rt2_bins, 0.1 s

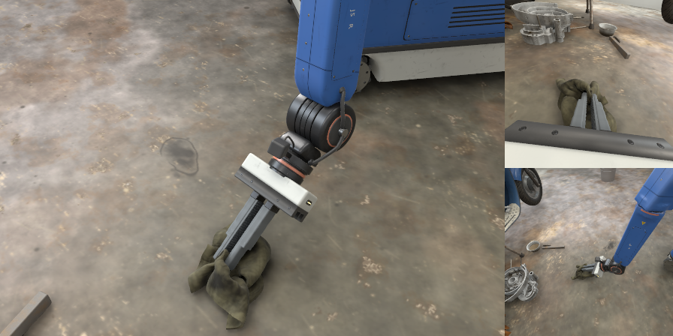R 700 710 29, 64 46 -62, 58 -81 0, 11. Camera 740 1233 709, -11 -73 -67, -99 15 0

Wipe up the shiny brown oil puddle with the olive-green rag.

0 133 121 128 128 128 128 243
